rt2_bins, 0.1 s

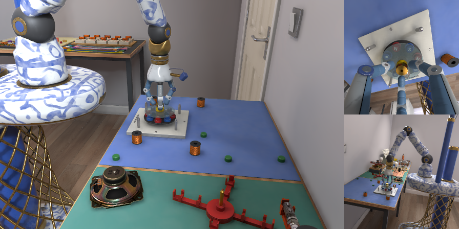R 406 120 83, 0 2 -100, -76 -65 -1, 36, tips 0 -26 146, 23 13 147, -23 13 146. Base. Camera 547 -768 471, -10 90 -44, 99 11 1

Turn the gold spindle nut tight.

0 128 128 128 128 128 128 194 128 129 128 125 126 127 128 128 128 128 128 128
